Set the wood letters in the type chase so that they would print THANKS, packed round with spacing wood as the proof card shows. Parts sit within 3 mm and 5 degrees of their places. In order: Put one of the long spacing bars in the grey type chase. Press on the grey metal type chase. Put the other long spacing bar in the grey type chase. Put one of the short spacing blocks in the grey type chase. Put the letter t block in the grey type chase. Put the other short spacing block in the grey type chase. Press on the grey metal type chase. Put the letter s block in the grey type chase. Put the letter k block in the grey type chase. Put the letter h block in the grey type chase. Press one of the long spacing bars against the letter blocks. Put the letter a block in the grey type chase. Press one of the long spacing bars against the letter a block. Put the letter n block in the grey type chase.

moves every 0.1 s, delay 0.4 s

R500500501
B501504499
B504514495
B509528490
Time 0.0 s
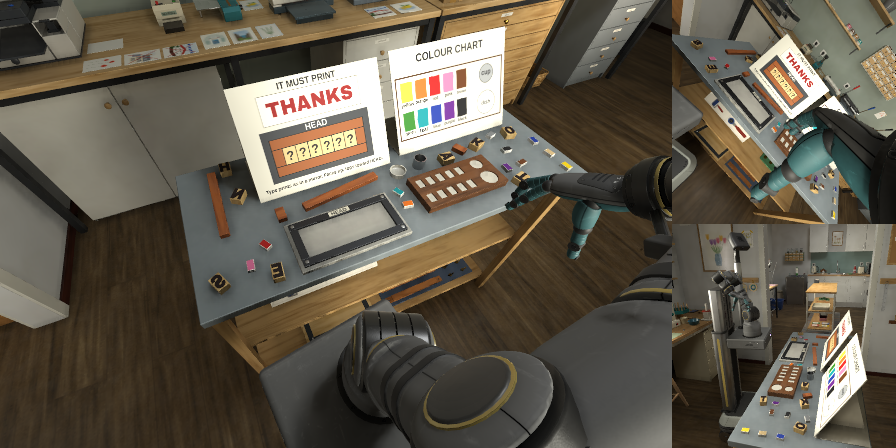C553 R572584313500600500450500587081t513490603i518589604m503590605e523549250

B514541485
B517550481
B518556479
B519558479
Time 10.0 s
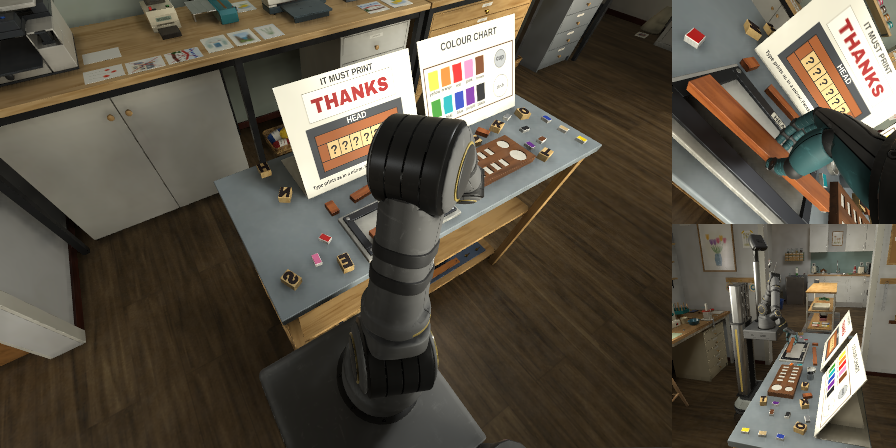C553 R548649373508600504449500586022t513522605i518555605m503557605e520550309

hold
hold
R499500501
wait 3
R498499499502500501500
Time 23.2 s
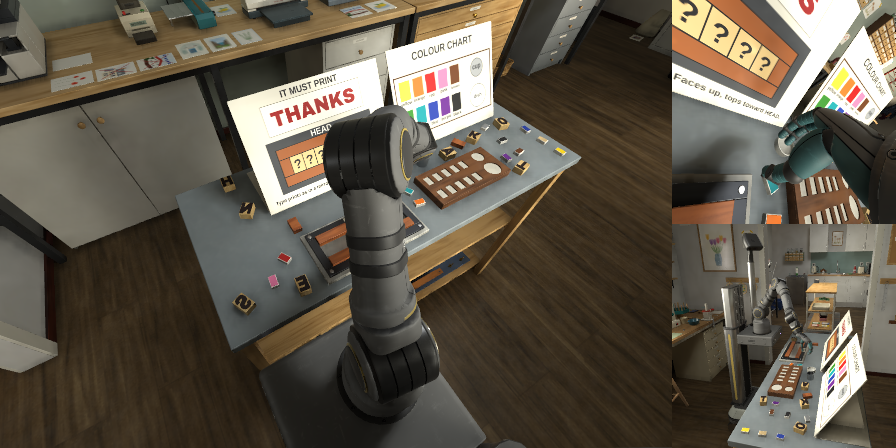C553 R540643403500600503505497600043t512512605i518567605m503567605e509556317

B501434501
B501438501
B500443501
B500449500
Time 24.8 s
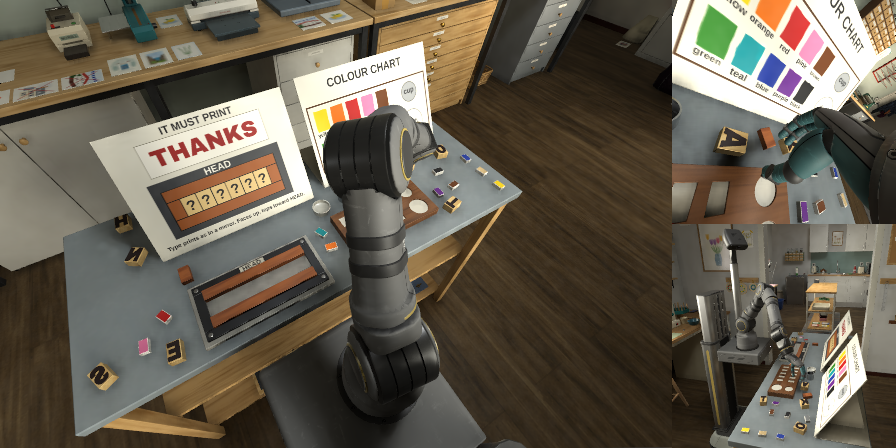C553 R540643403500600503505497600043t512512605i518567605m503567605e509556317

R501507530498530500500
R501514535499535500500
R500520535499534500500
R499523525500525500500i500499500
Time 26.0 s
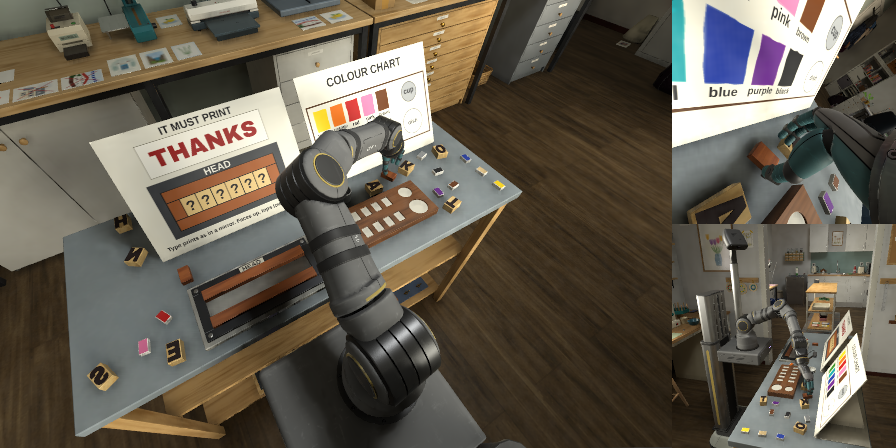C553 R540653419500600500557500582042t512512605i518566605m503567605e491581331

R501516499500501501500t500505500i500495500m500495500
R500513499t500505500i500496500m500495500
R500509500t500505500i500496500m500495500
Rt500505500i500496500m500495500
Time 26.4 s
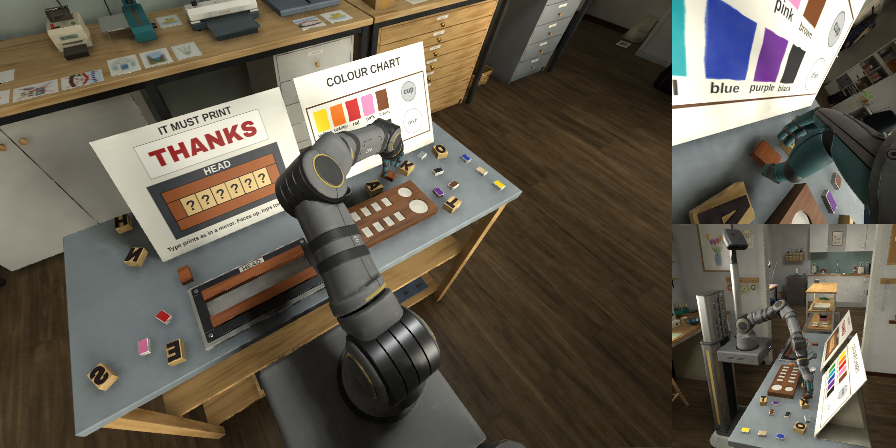C553 R540656419500600500557500582035t512515605i518562605m503563605e491583332

Rt500505500i500496500m500495500
Rt500505500i500496500m500495500
Rt500500499m500501500
Rt500505498i500498499m500499499
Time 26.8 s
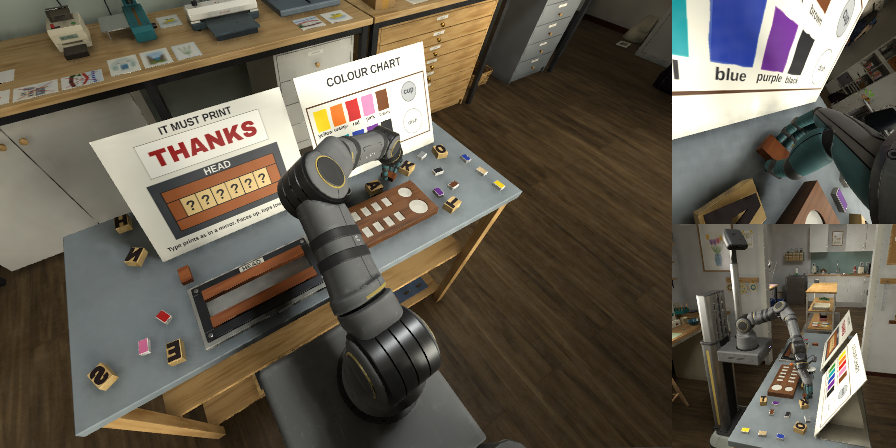C553 R540660419499600500558500581025t513520605i518558605m503557605e491584332

R500498500t501507498i500498499m500498499
R500492500
R499482498e494496495
R491470488500502499500i500497499e484487485
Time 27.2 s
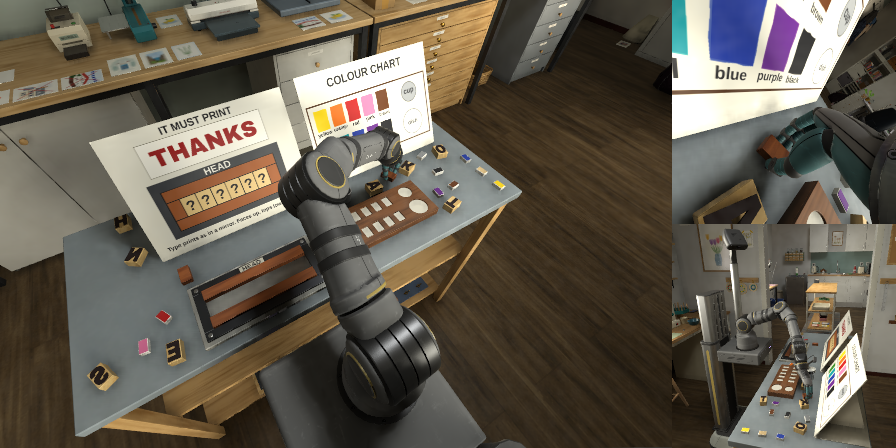C553 R540660419499600500558500581023t512521605i518556605m503556605e491584332

R481462475499504499500t500505499e473481473
R467467458498507498500e460480458
R457479444498509498500e451487447
R450491435498510498500e447496438
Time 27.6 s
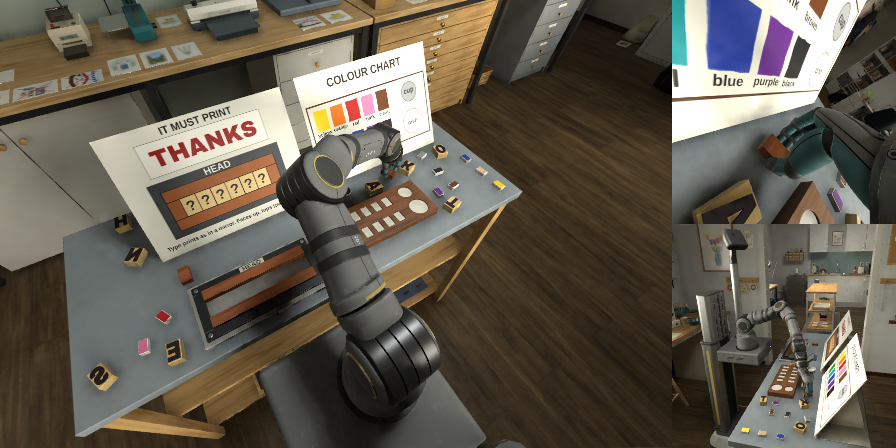C553 R539655417500600500558500581021t513522604i518556605m503556606e489582330

R448496432498511498500
R447499432497511498500
R448500432497511497500
R448500432496511497500
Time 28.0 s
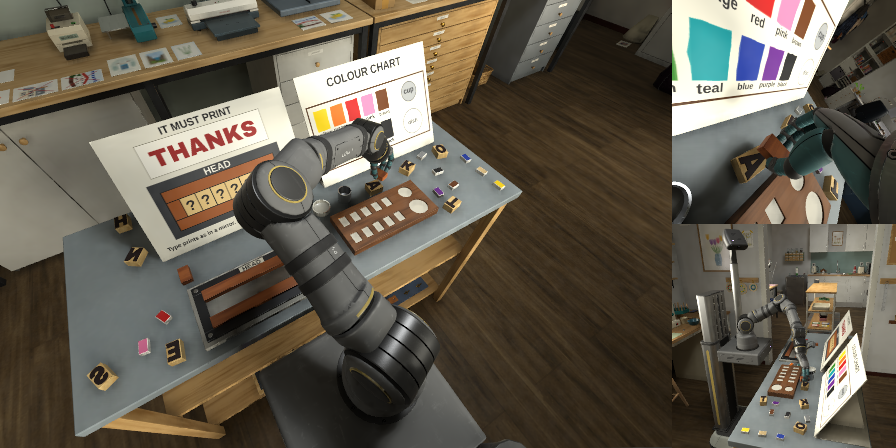C553 R526646400502600499566500576021t513522604i518556605m503556605e474576314

R448500433497511498500e479527424
R448500433497512498500
R448501433497511498500
R451502436496511498500
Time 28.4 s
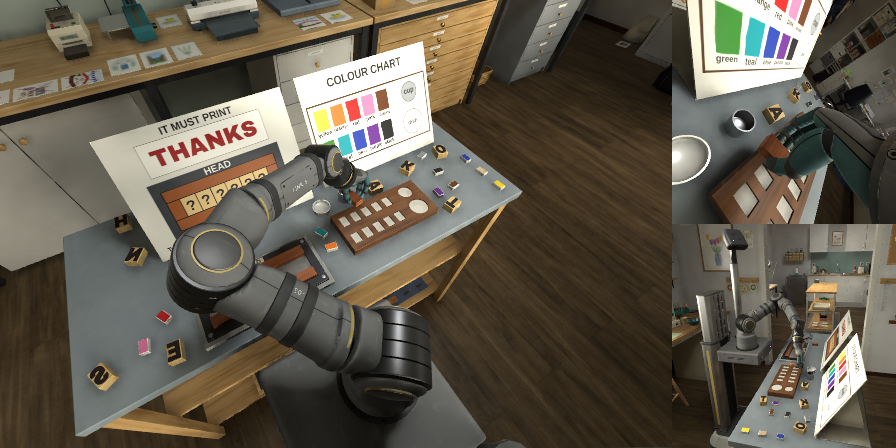C553 R507646377504600496575500567021t513522604i518556605m503556605e460581288

R456504443497510498500
R468508458497507499500
R480510474498505499500
R491508488
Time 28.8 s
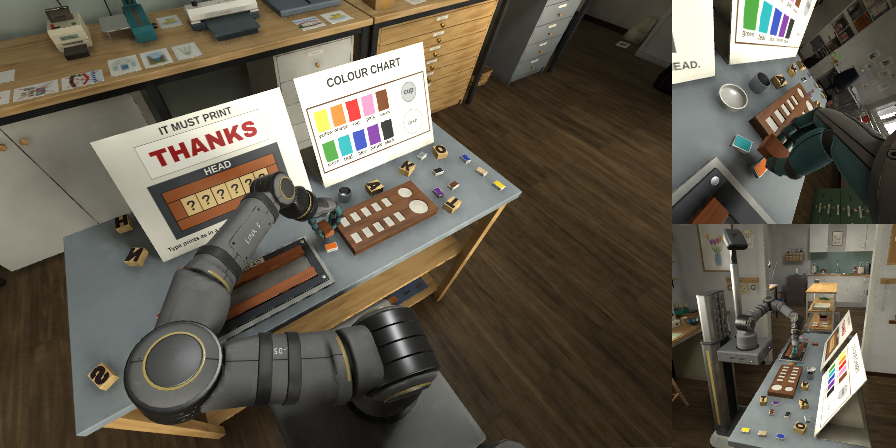C553 R489646354505600493583500556021t513522604i518556605m503556605e458590263

R496504496
hold
hold
hold
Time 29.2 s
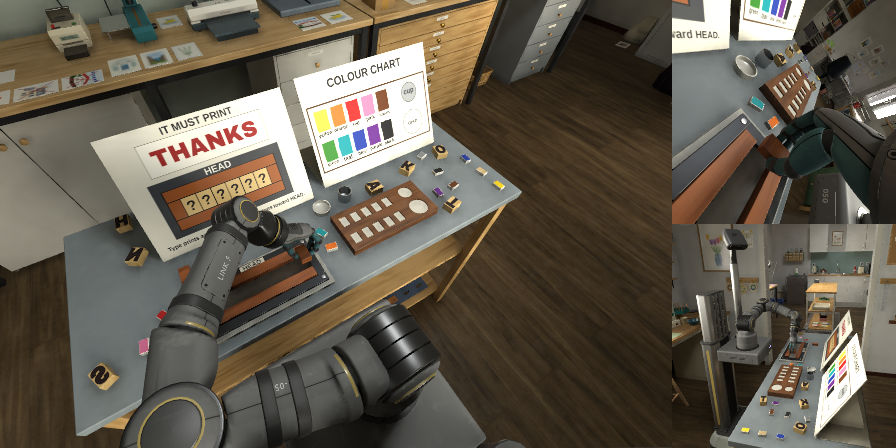C553 R480649342506599490586500550021t513522604i518556605m503556605e460593253

R501500501
hold
hold
R501500502t499505499m500497498
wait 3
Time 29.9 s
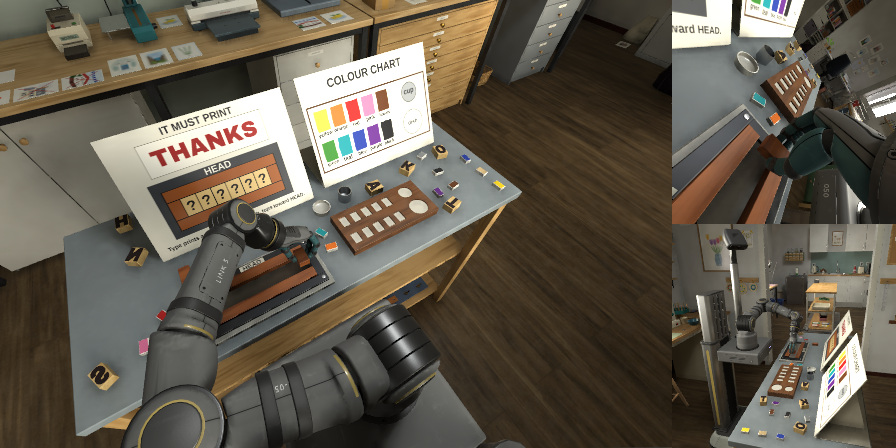C553 R480650341506599490587500550021t513522604i518556605m503556605e460593253

R501505500501498501500e501504496
R501509499501496501500e502505493
R501511499501496501500
R500509500
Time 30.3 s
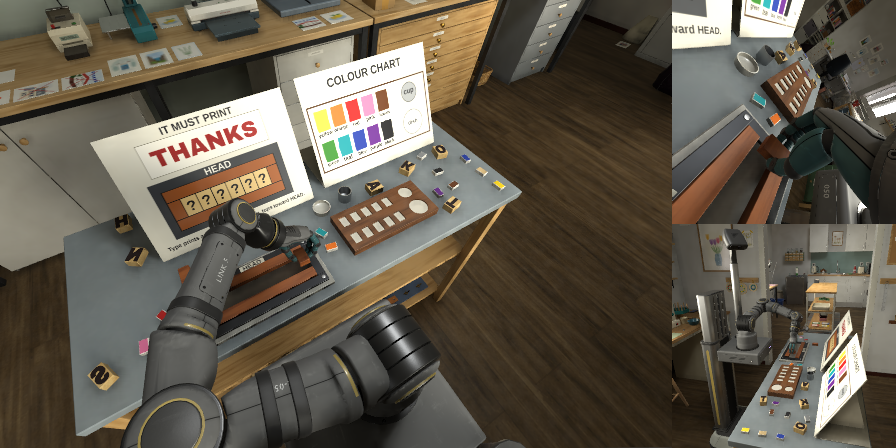C553 R480650342506599490587500550021t512522604i518556605m503556605e460593253

R499506502
R499504503501500501500
R500503501506500504500
R502503499510500506500
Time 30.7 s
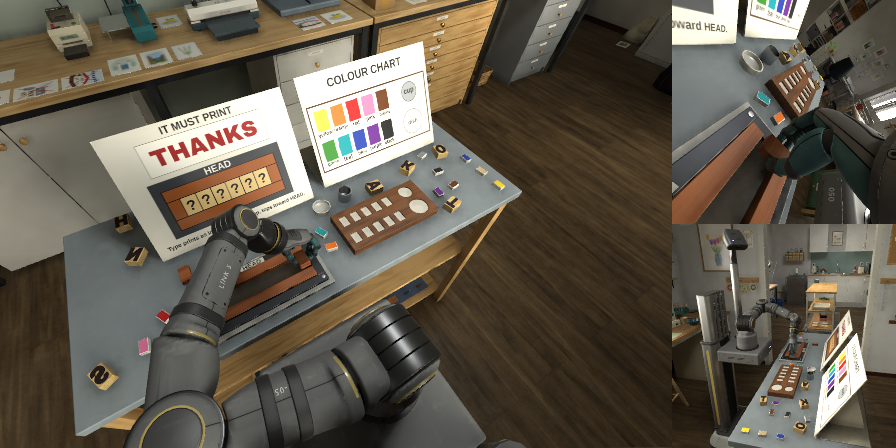C553 R480652341505599491585500553021t512522604i518556605m503556605e460595252

R503505498509500506500
R503507500
R504506502502500501500
R504503503
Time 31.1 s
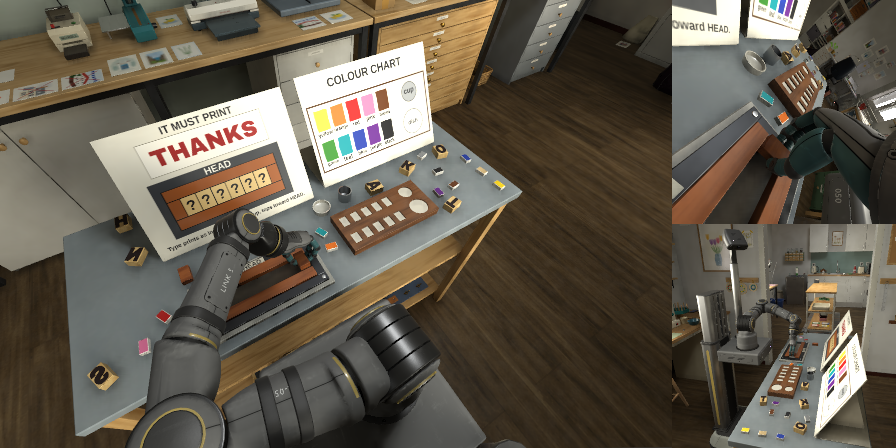C553 R480654342503600495585500553021t512522604i518556605m503556604e460595251

R504501502
hold
hold
hold
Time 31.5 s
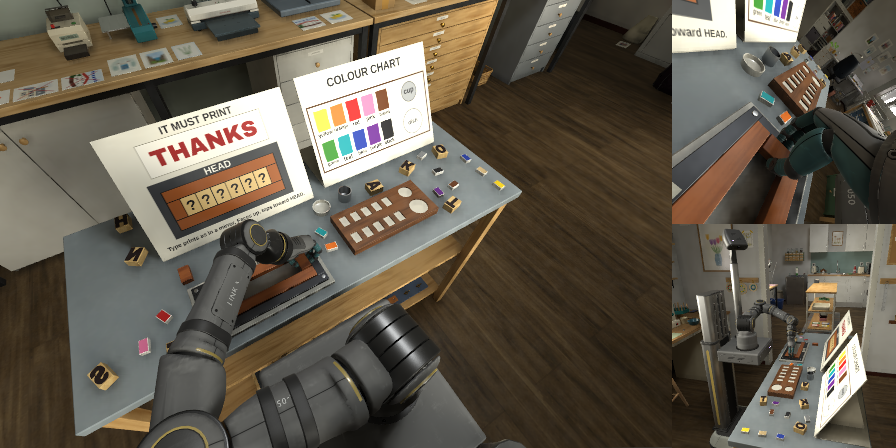C553 R481656342499600502585500553021t512522604i518556605m503556604e462596247

R501499501t500503500i500499500m500499500
Rt500501500i500501500m500500501
Rt500499500m500501500
R500499501t500499500i500502500m500502500
R500496501t500498500i500502500m500503499
R500493501t500497500i500503500m500503500
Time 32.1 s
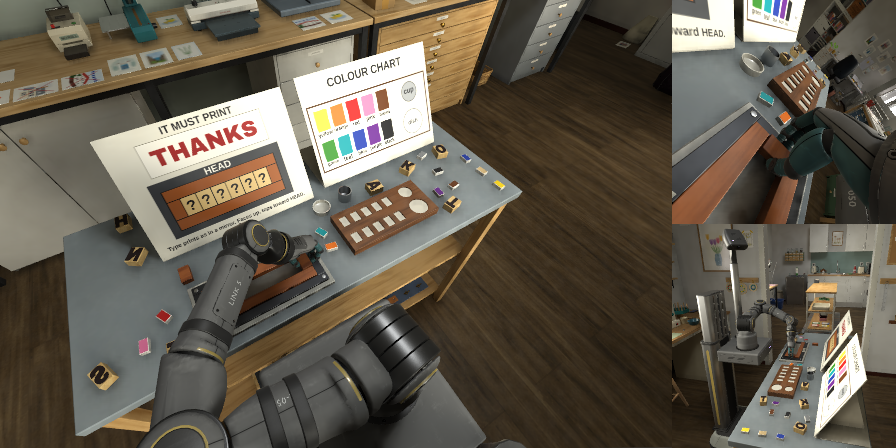C553 R481656342499600502585500553023t512521605i518556605m503556605e462596247

R501488501t500491499i500509500m500509500
R503484502500501500500t500490500i500510501m500510501
R514477507500505500500
R527473514500510500500i500504500m500505500
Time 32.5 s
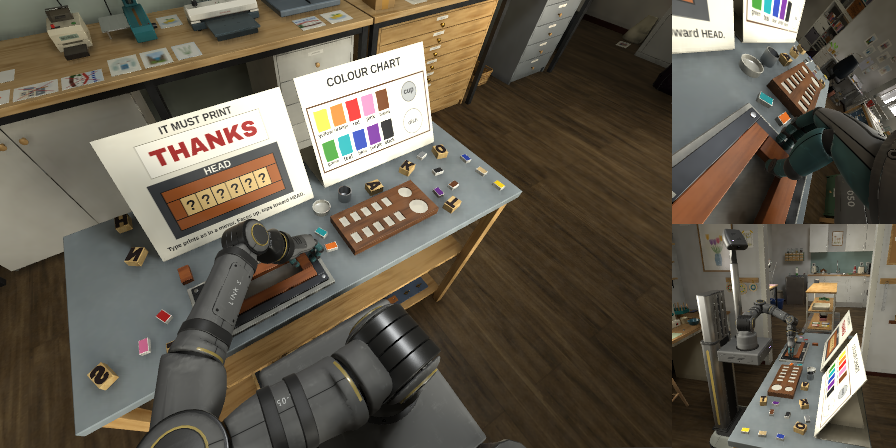C553 R481655342499600502585500553027t512519605i518559605m503558604e462595247

R545477523499518500500e484495538
R558486529499523500500
R566494532499526500500i500501500
R569498533500527500500
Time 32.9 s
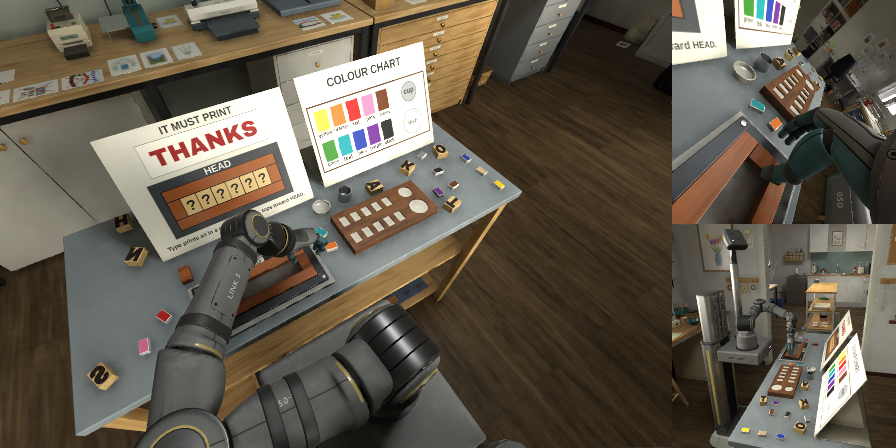C553 R485648344499600502587500549046t512510605i518568606m503568605e462593250

R570500533500527499500
R570500533500527499500e504504584
R570500533500527499500
R570500534500527500500
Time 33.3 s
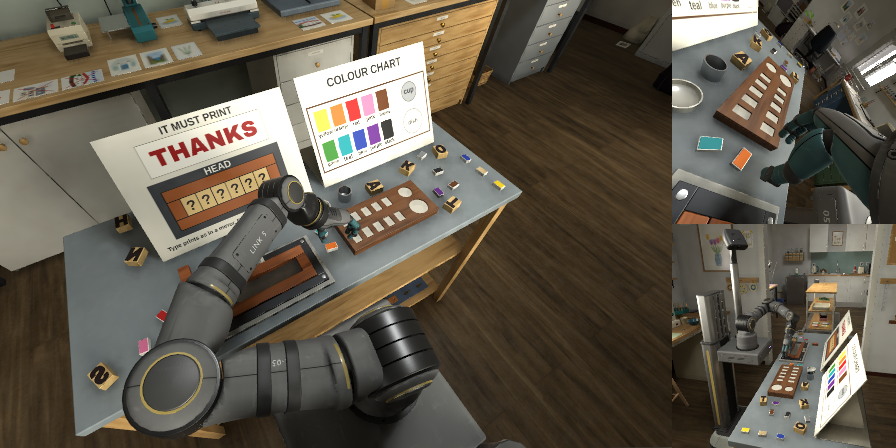C553 R506644354499600501598501521047t512509605i518569605m503569605e456591272

R570500533500528500500
R570500533500528500500
R570500533500527499500e554512572
R570501533500527499500e564515566
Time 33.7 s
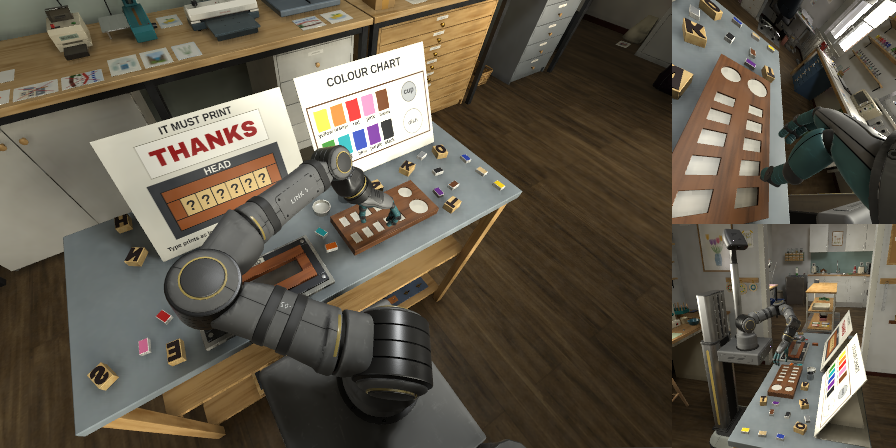C553 R530644365500600500599500488048t512509605i518569605m503569605e459592301

R570502533501527500500e574515558
R569505532501527500500
R562512529501524500500
R551519523500520500500
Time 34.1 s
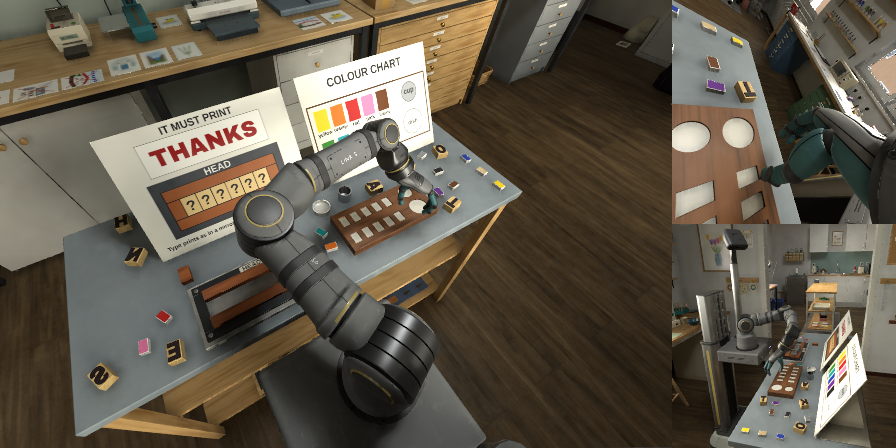C553 R555644377500600499590499456048t512509605i518569605m503569605e478596328

R533522515501513500500
R518520508501507500500
R506513503
hold
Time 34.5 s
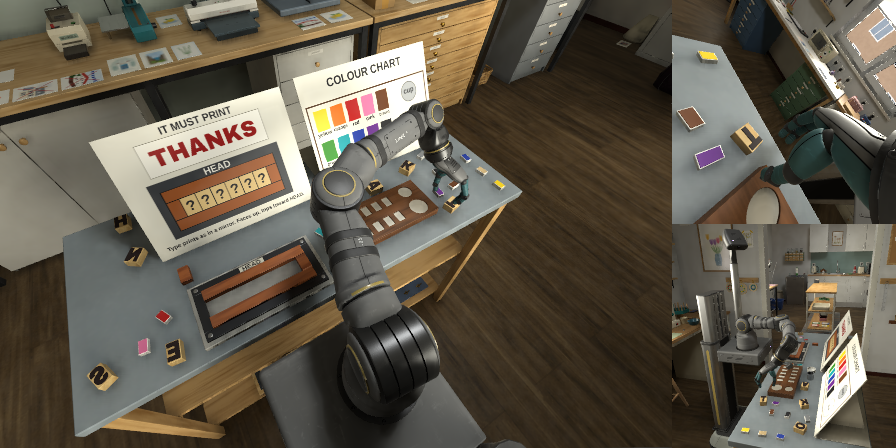C553 R577648387500600499573499431048t512509605i518569605m503569605e507601342

hold
hold
hold
hold
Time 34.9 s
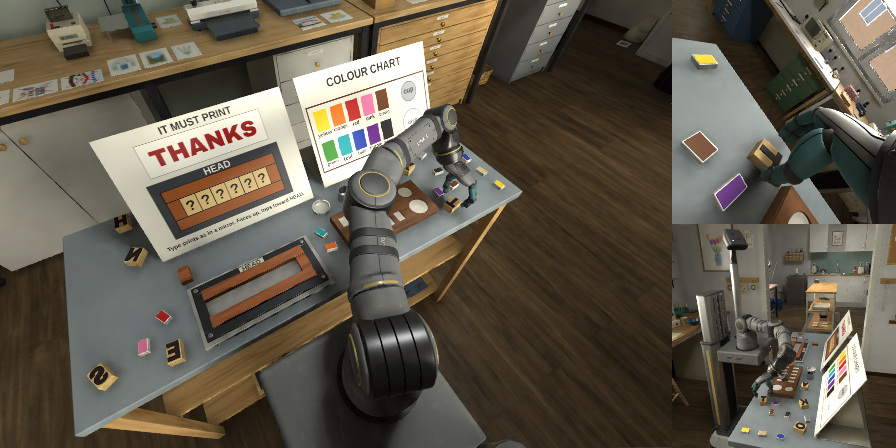C553 R581653389500600500568500427048t512509605i518569605m503569605e515604343

hold
R499499500
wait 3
R500504499t500502500i500497500m501498500
R500508498t500505500i500495500m501495500
R500512498
R500512499t500505500i500495500m500495500
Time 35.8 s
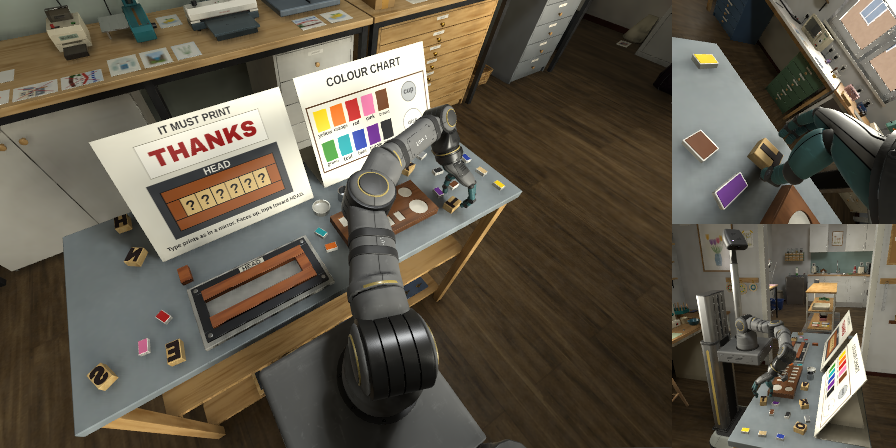C553 R581653389500600500568500427048t512509605i518569605m503569605e514604343

R500510500t500504500i500495500m500495500
R500506500t500504500i500495500
R500503500t500504500i500495500m500496500
Rt500505500i500495500m500495500
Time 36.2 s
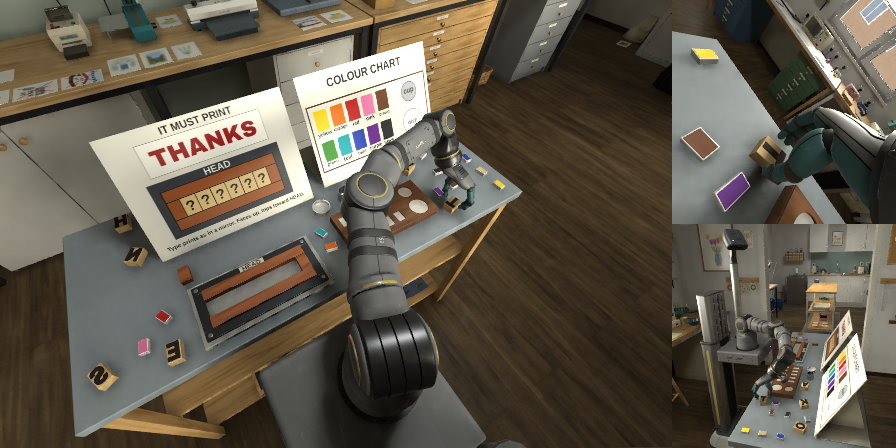C553 R581656388500600500568500427038t512513605i518564605m504564605e514605343

Rt500505500i500495500
Rt500501500i500499500m500495500
Rt500503499i500498499m499500500
R500498500t501507499i499496499m500499500
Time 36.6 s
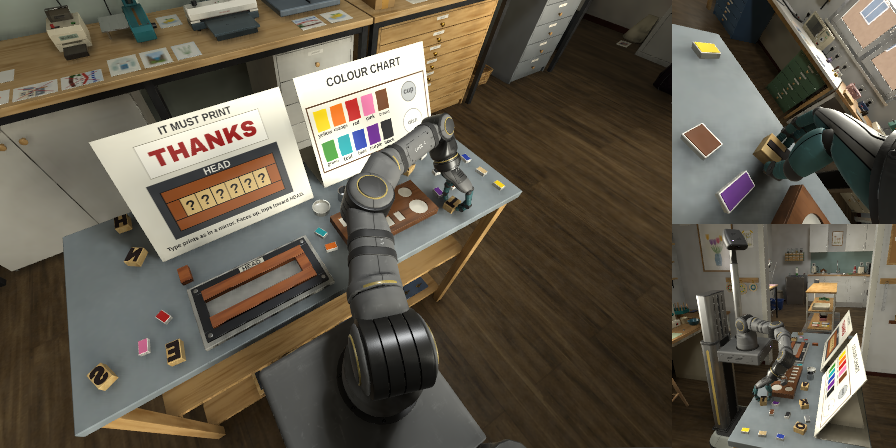C553 R581658388500600500568500427029t512518605i518559605m504559605e514606343

R500492500m500500499
R499483500500499500500m500498499
R492470502500491500500i500495499e483487497
R484462503501481500500t500506499e466482494
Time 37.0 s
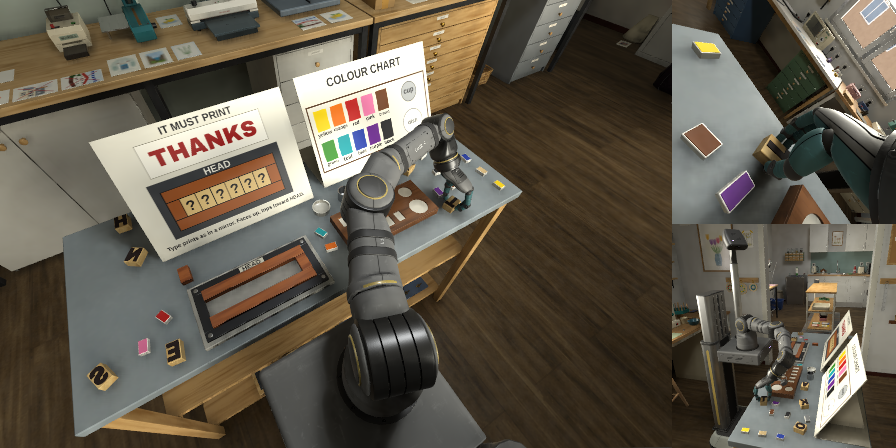C553 R581658388500600500568500427027t512518605i518558605m503558605e514606343

R472467506501468499500
R464479507501458499500
R458490508501451499500
R457496508501448499500e442478467
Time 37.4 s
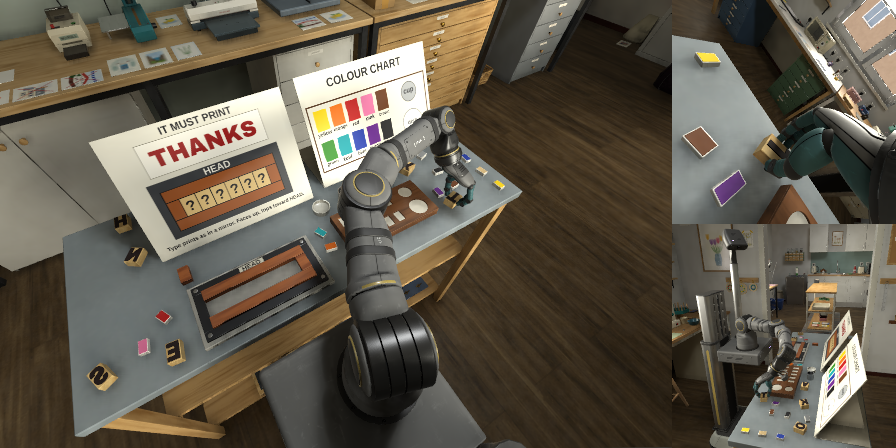C553 R579650389500600500575500434026t513519605i518558605m503558605e509602342

R457499508501448499500
R458500508501448499500
R458500508501448500500
R458500506501448500500
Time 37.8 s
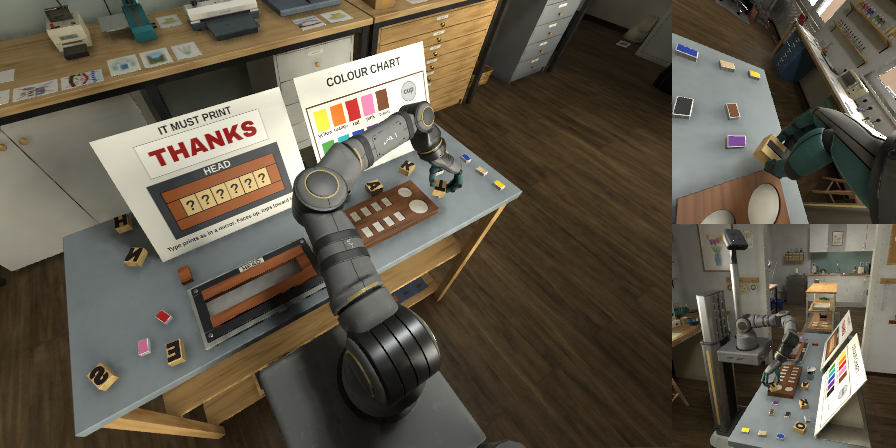C553 R566644392500600502599501483026t512519605i518558605m503558605e487594334

R458500503501448501500
R458500499501448501500
R458500495501448501500
R457500492501448501500e573442471
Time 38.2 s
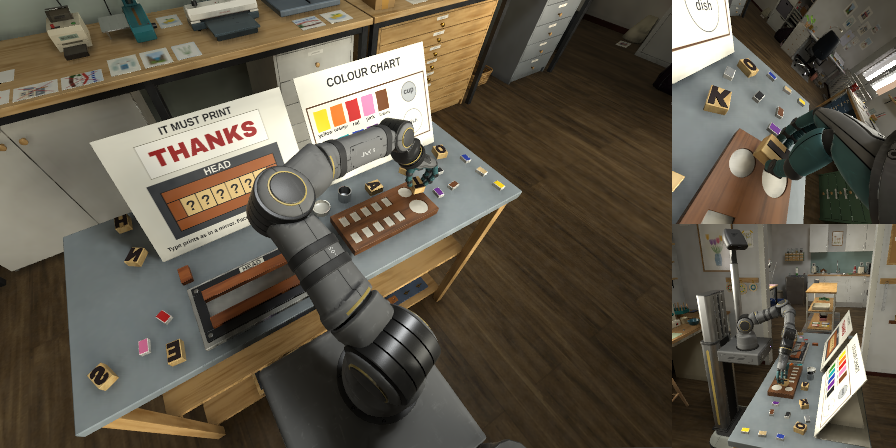C553 R551644395498600503589500545026t512519605i518558605m503558605e479579322

R457497488501447501500e572457474
R457495484501447501500e558473478
R458494480501447502500
R458496476501448502500
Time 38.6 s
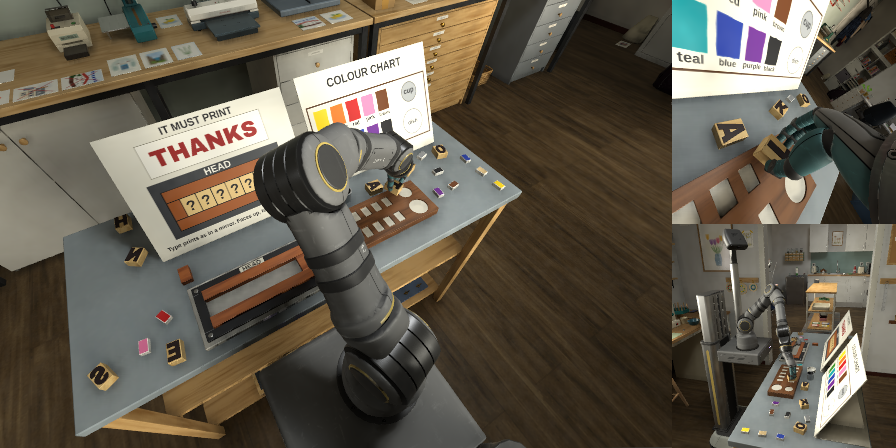C553 R535646393495600502546501589026t512519605i518558605m503558605e497556311

R458498472500448502500
R458500468499449502500
R459500462498449502500
R460501458498450502500
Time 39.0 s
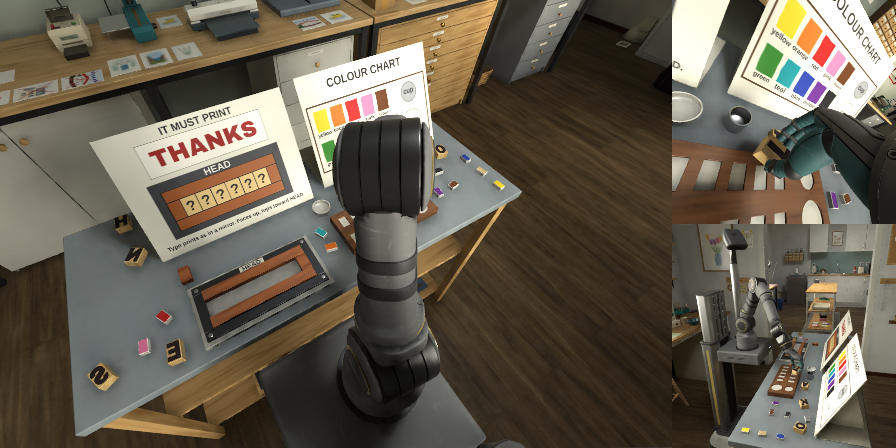C553 R520644387494600499484500599026t512519605i518558605m503558605e513548304

R460500455498451502500
R460500454498451502500
R460500453497451501500
R460501453497451501500
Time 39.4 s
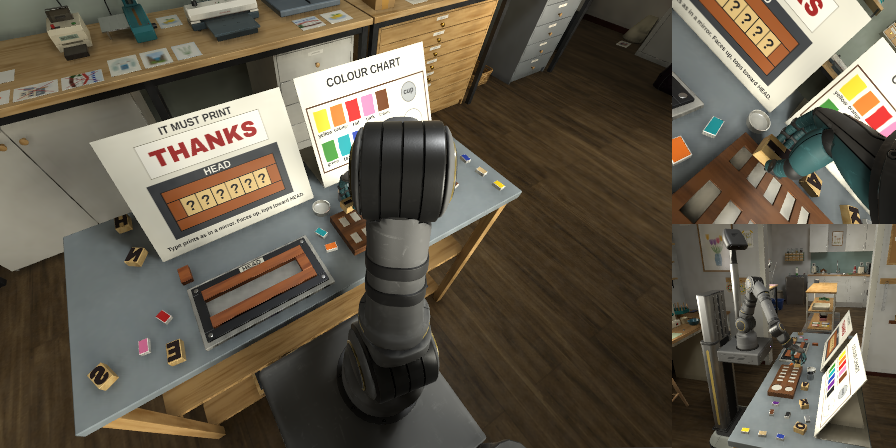C553 R505644374495600495430500571026t512519605i518558605m503558605e515547302

R460501453497451500500
R461501453497452500500
R463503455497455499500
R468505460497460499500
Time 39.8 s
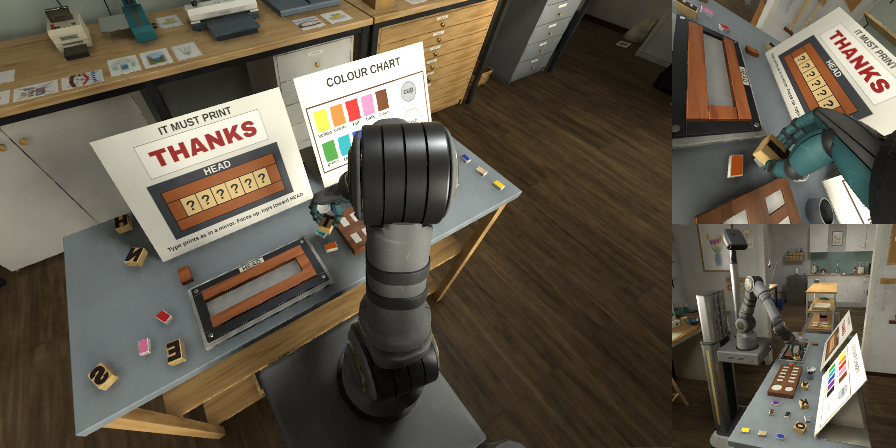C553 R491644358498600492402500520026t512519605i518558605m503558605e513547301

R476508471498470500500
R485509482498481500500
R493508492
R498504497499497500500t499506498
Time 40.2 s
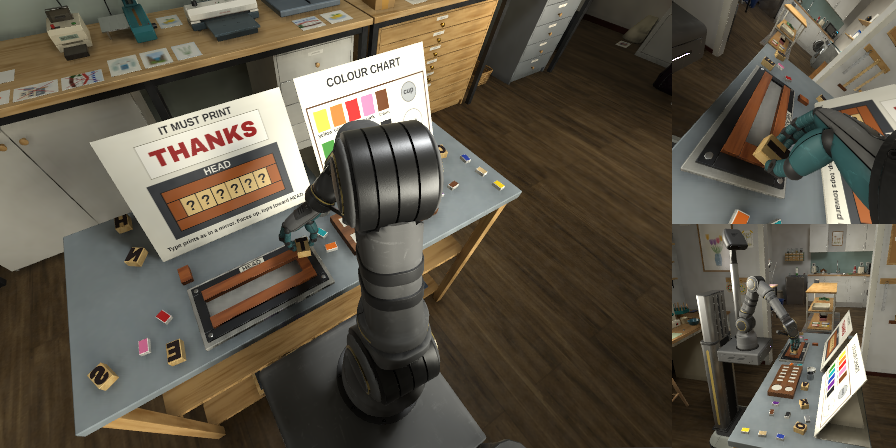C553 R478645342505599490406501465026t512519605i518558605m503558605e509547301

hold
hold
hold
hold
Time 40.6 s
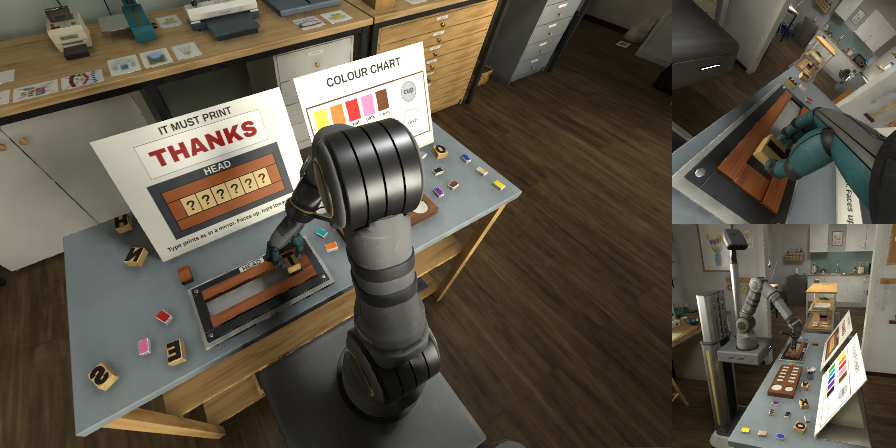C553 R474648337506599490413500450026t512519605i518558605m503558605e507548303

hold
hold
R500500501
hold
Rt502506499i500496499
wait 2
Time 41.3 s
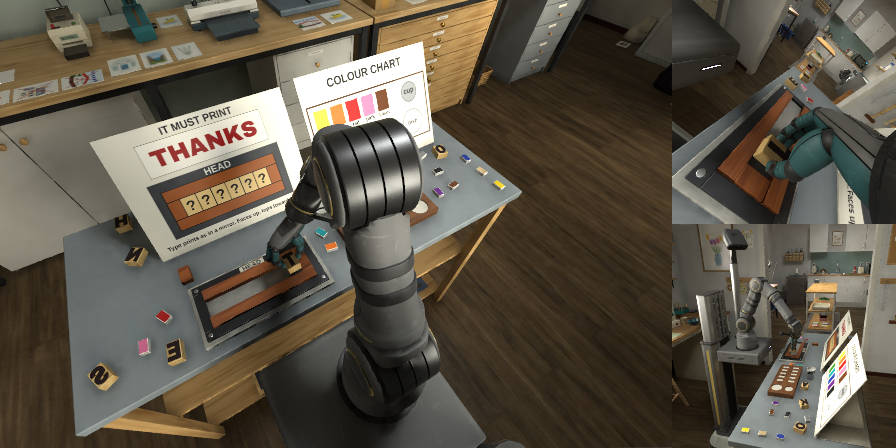C553 R474648337506599489413500450026t511519604i518557605m503558605e507548303

R500504501500502500500
R499508502500503500500
R499510502499503500500
R499509502
R499506502
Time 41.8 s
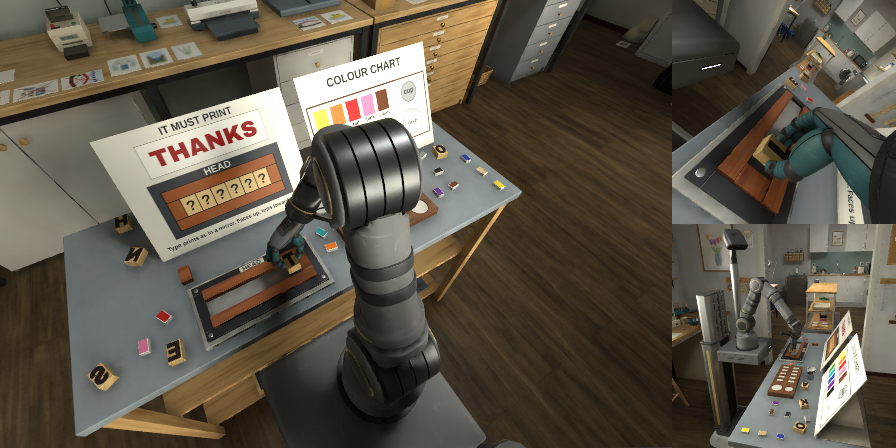C553 R474648337506599489413500451027t512518604i518557605m503558605e507549303

R499504502501500501500
R500503500506500503500
R502503498511500506500
R503505497510500505500
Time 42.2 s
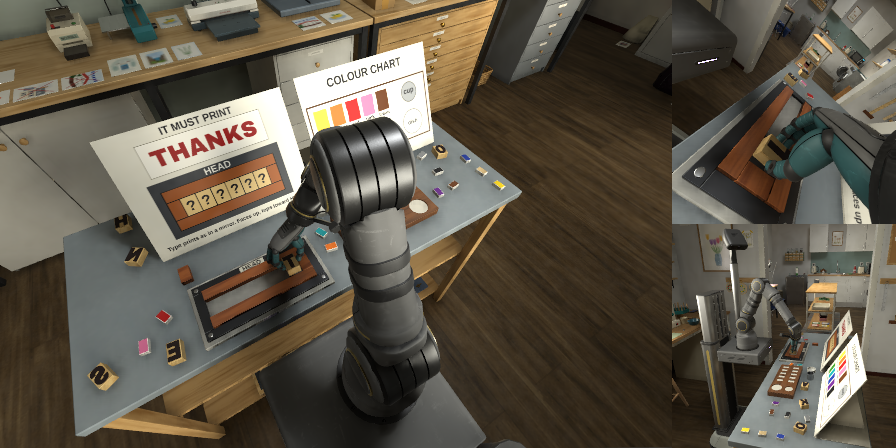C553 R473651338506599488412500453027t512518604i518557605m503558605e506550305

R503507499
R503506501502500501500
R504503502
hold
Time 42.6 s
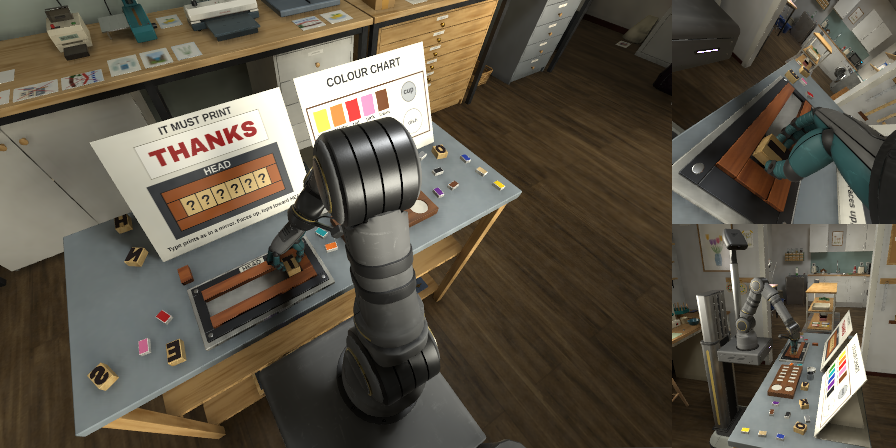C553 R473653338501600498412500453027t512518604i518557605m503558605e507548303

R502500501
hold
hold
R501499501t500503500i500498500m500499500
